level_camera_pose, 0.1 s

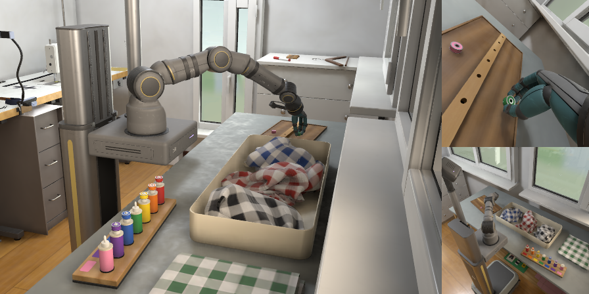R 327 530 1763, 3 100 4, 68 -5 73, 13, tips 13 26 105, 20 53 105, 5 50 106. Base. Camera 580, 1 32 95, 100 -2 0
R582633691503600504568495573013t500500500i500500500m500500500 B500500500

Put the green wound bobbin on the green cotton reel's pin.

R581625690503600504570495572000t500508498i499497499m500496498
